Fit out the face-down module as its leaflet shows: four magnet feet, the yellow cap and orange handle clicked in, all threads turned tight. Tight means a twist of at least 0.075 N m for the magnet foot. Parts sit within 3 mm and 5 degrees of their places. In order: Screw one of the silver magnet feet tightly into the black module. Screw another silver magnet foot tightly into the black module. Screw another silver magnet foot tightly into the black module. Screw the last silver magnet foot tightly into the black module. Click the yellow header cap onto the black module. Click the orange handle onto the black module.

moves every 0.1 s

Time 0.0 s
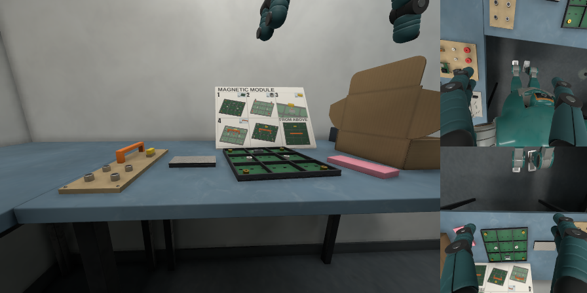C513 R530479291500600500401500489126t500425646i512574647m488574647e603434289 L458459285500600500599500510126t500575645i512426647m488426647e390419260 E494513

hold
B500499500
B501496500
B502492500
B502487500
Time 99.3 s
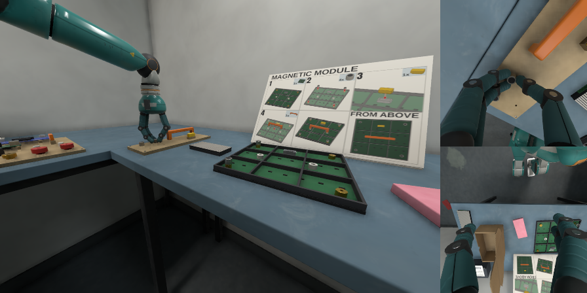C516 R558466247500600499416500554126t500425646i512574647m488574647e617427206 L444530379500600500600500498007t500511645i512487646m488488646e401453319 E533516

Lt500492497i500505498
L500499500t500492497i500507498m500506498
L500498500
L500496500t500493497
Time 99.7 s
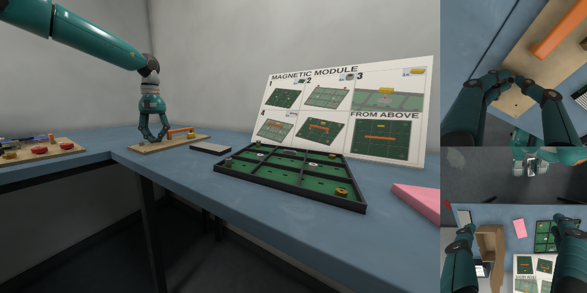C516 R558466247500600499416500554126t500425646i512574647m488574647e617427206 L444529379500600500600500498005t500510645i512487646m488489646e401453319 E533516

L500492500
L500488500t500494497i500505497m500505498
L500483500i500505498
L500480500t500495498m500504499
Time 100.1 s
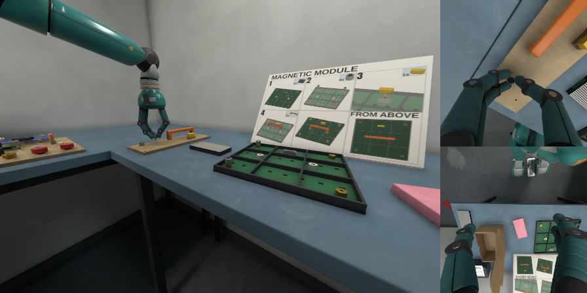C516 R558466247500600499416500554126t500425646i512574647m488574647e617427206 L444524379500600500600500498005t500510645i512487646m488489646e401452319 E533516

L500486500t500494497m500505498
Lt500493497i500506498
hold
Lt500492497i500507497m500506498
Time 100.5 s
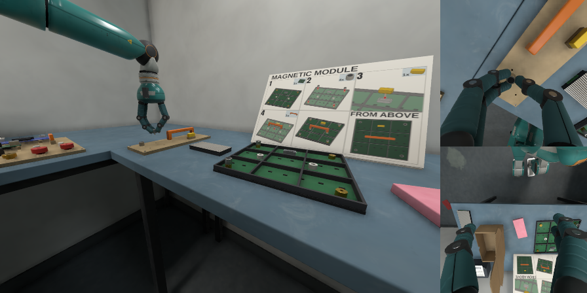C516 R558466247500600499416500554126t500425646i512574647m488574647e617427206 L444521379500600500600500498005t500510645i512487646m488489646e400452318 E533516

L501498500500499500500
L503488499500495500500e501495499
L509479497500490500500e502492499
L524479493500482500500
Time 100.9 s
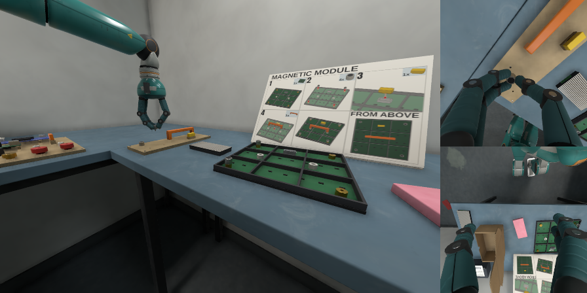C516 R558466247500600499416501554126t500425646i512574647m488574647e617426206 L445516378500600500600500506005t500510645i512488646m488489646e401450318 E533516

L539486488500473500500
L552493485500466500500
L560496483500462500500
L563497482500460500500t500493497i500506498m500505498
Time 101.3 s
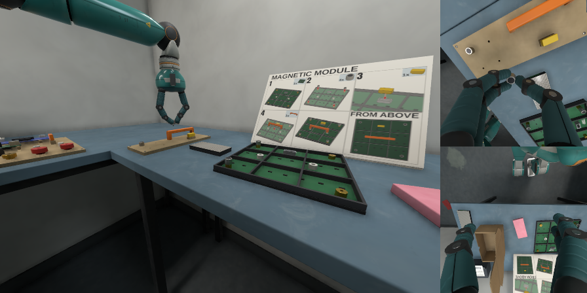C516 R558466247500600499416501554126t500425646i512574647m488574647e617427206 L466512372500600500586500550005t500510645i512488646m488489646e409450324 E533516

L563498482500459499500e535497518
L562499482500459499500
L562498482500459499500
L561499482500460500500
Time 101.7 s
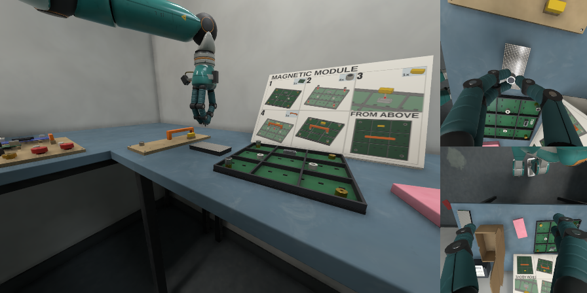C516 R558466247500600499416501554126t500425646i512574647m488574647e617427206 L493511364500600500542500591005t500510645i512488646m488489646e426449331 E533516

L562499482500460500500
L563499482500459499500
L562498481500459499500e554495504
L561498481500459499500
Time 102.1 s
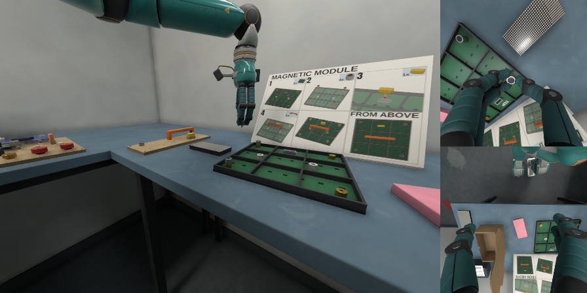C516 R558466247500600499416501554126t500425646i512574647m488574647e617426206 L520511356499600500483500598005t500510645i512488646m488489646e448448335 E533516

L562498482500459499500
L562500482500459499500
L561499482500460499500
L561499482500460499500
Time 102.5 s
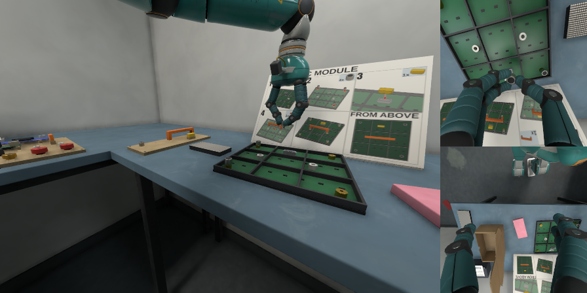C516 R558466247500600499416501554126t500425646i512574647m488574647e617427206 L547510347500600500429500571005t500510645i512488646m488489646e474449332 E533516

L559501483500462500500
L552505485501466500500
L541510488501472499500
L527518492501482499500
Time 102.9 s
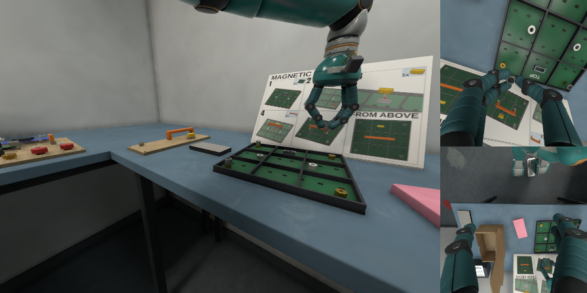C516 R558466247500600499416501554126t500425646i512574647m488574647e617427206 L569512341499600500404500527005t500510645i512488646m488489646e497452321 E533516

L515523496500492499500
L506521499
L501515500
L500509500501500500500
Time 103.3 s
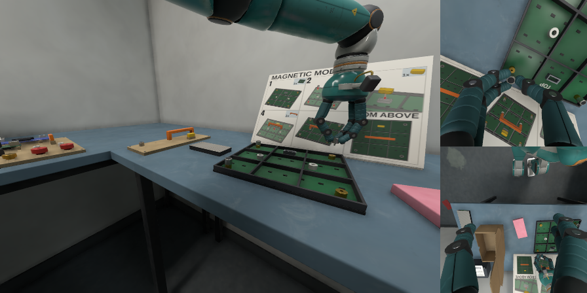C516 R558466247500600499416501554126t500425646i512574647m488574647e617427206 L573521339500600499402500520005t500510645i512488646m488489646e502458318 E533516

L500504500
hold
hold
hold
L500504500
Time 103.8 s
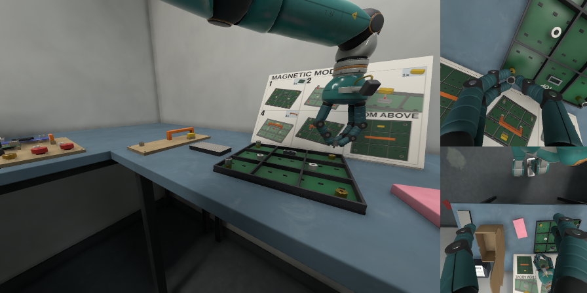C516 R558466247500600499416500554126t500425646i512574647m488574647e617427206 L574522339500600500402500520005t500510645i512488646m488489646e502458318 E533516

L500508500
L500509500
L501509500
L500508500
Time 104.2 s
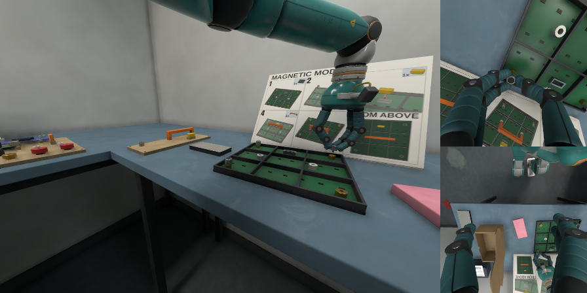C516 R558466247500600499416500554126t500425646i512574647m488574647e617427206 L574525339500600500402500520005t500510645i512488646m488489646e502460318 E533516

L500506500
L500504501
L500503500
L500502500
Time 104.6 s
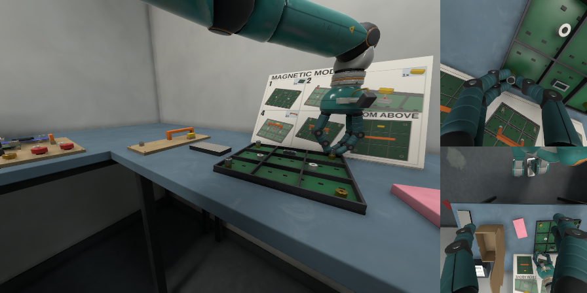C516 R558466247500600499416500554126t500425646i512574647m488574647e617427206 L574528340500600500402500520005t500510645i512488646m488489646e502461318 E533516

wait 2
L500502500
L500503500
L500503500500502500500
L500503500500506500500
